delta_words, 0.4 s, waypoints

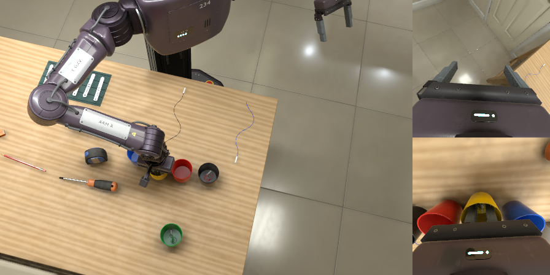R -134 1416 435, -1 100 0, -97 -1 25, 18. L 455 1202 857, 30 74 -60, -81 -12 -57, 110. Base. Camera 2236, 2 93 37, 100 -2 0

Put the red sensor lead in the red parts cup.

R right 1 up 53 tipaway 0 L right 0 tipaway 0 B500500500
